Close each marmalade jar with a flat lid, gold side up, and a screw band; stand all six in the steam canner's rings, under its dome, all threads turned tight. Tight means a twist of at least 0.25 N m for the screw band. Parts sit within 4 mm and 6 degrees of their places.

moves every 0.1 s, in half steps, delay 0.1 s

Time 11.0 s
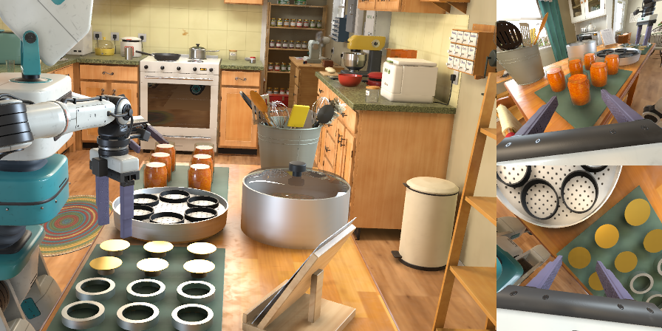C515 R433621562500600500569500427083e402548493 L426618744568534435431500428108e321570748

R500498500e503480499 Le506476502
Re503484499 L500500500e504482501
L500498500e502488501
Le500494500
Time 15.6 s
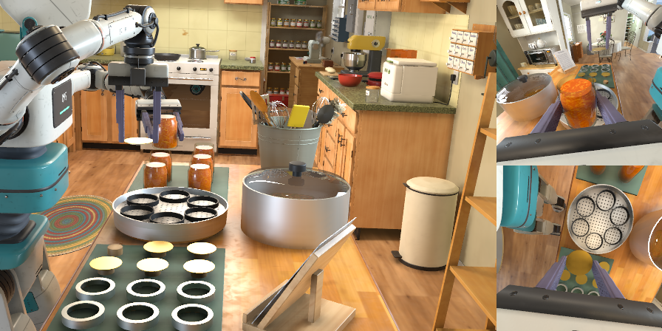C515 R444573584499600500598501518064e417521516 L450588646527534410404500472072e375562757

R521468543501472498500e523484542 L512498390500512500500
R522476546500470500500e528486548 L512498390501512498500
R524484551500470500500e529490551 L513500392501514498500
R526492552501472498500e527494550 L515500393500514500500
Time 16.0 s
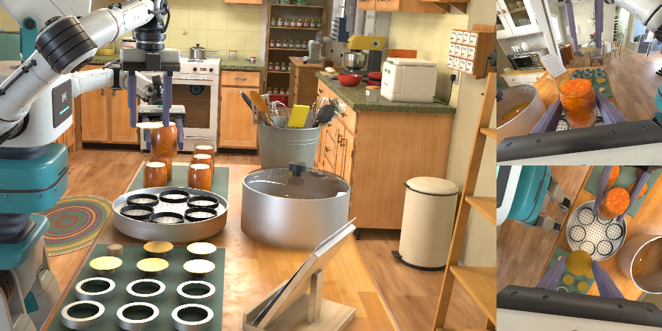C515 R448567593499600500593501537064e421518524 L451588624518534408402500481072e394559750

R525496549501474498500e524498547 L513498397500512500500
R522500546503476499500e521500543 L511498404499512497500
R517502536503482499500 L509500427499508497500
R511502523501488498500 L508500454500504500500
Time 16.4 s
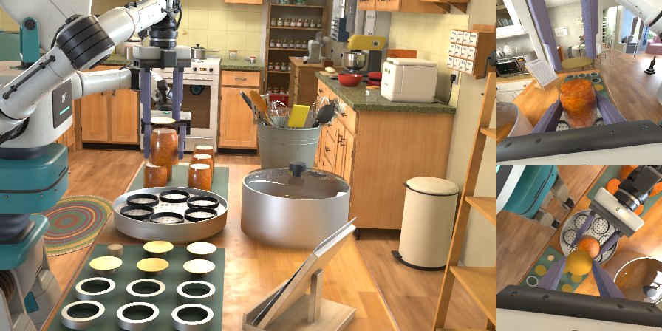C515 R453567604500600500583500556064e427517536 L454588600507534406400500492072e418557732

R504500512 L507498479
R501500504
hold
hold
R499512497
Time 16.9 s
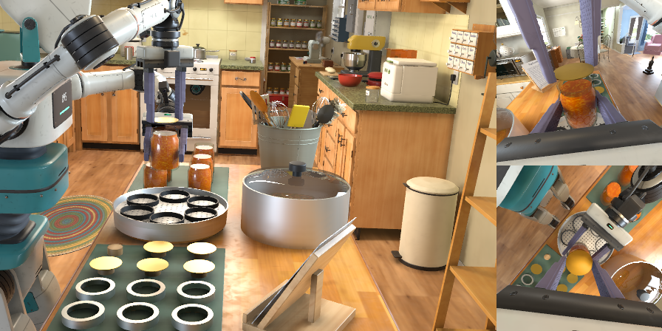C515 R454567606500600500582500558064e428517538 L454588598507534406400500493072e420556729

R499522497
R499524497
R500520500500500500520
R500512500
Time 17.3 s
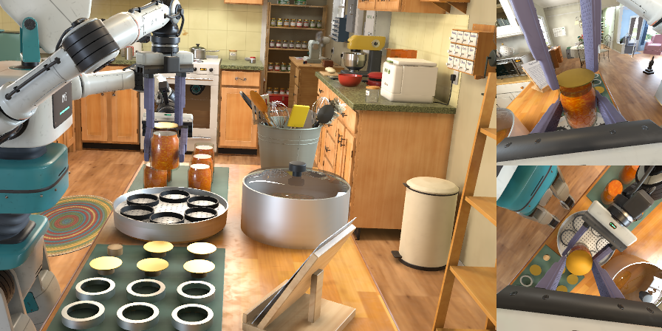C515 R454571605500600500582500557064e429519536 L455588598507534406400500493072e420556729

hold
hold
hold
hold
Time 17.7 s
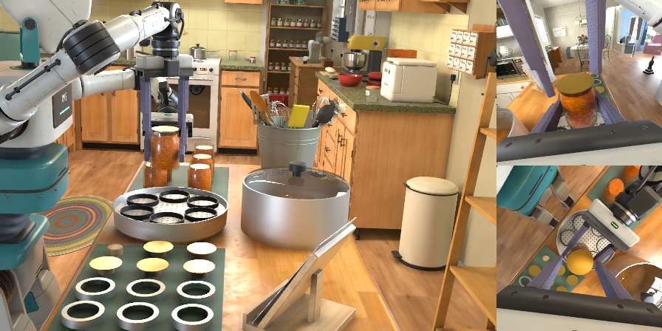C515 R454572605500600500582500558084e429520536 L455588598507534406400500493072e420556729

R497498501
R497486501
R498472495500500500503
R494466468500498500500
R485468440500494500500e474494453
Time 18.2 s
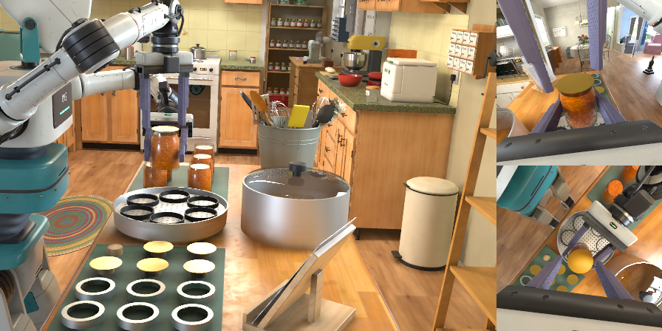C515 R454569605500600500582500557084e428519536 L455588598507534406400500493072e420556729

R479486416500492500500e468506429
R477508405500492500500e466524418
R479528403499492502500e464536415
R480540408499492502500
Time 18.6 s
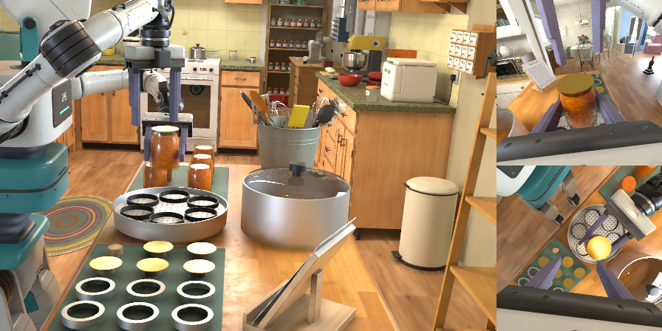C515 R449567585501600501578499562087e420523517 L455588598507534406400500493072e420556729

R480550412497492501500
R480556414497492501500
R479558416499492502500
R481558417500492500500
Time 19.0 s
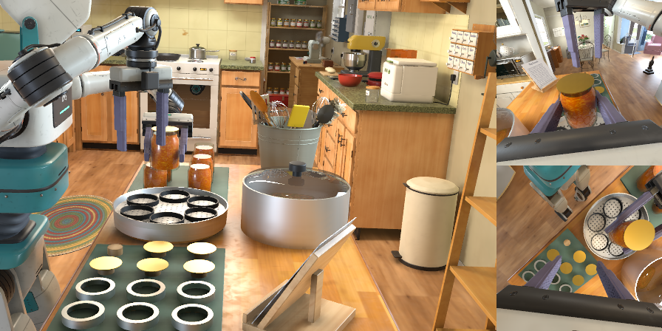C515 R446577568500600500575500566087e413532504 L455588598507534406400500493072e420556729

R481556417498492499500e435552443
R481556417497492501500
R481556417497494501500
R481558417500494500500
